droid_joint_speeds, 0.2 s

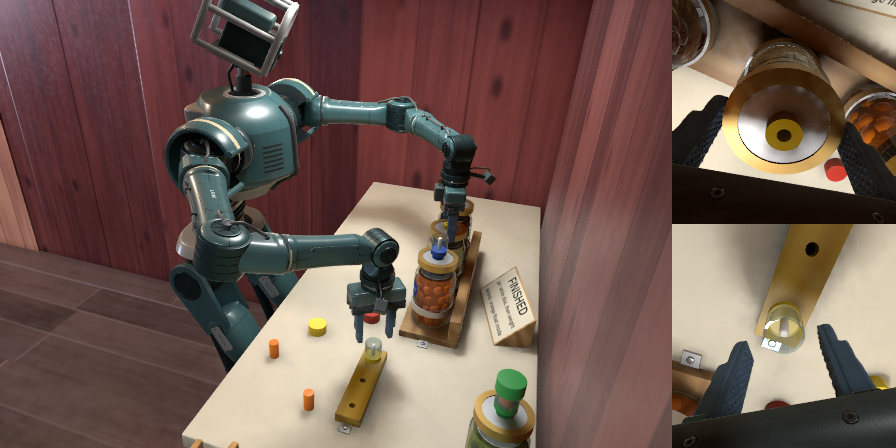R joints 80 56 -95 102 -98 78 104, 452 -269 87, 1 1 -100, -83 -56 -1, 54. L joints 90 18 -89 72 89 -91 -112, 543 71 186, 1 0 -100, 23 -97 0, 89. Torso joints 396. Base. Camera 653 -1095 791, -29 83 -47, 94 34 2

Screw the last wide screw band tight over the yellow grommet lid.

[-0.04, -0.01, -0.01, -0.02, -0.03, -0.04, 0.00, 0.51, 0.00, 0.00, 0.01, 0.00, 0.00, 0.00, -0.24, 0.27, 0.000, 0.000, 0.000, 0.00]
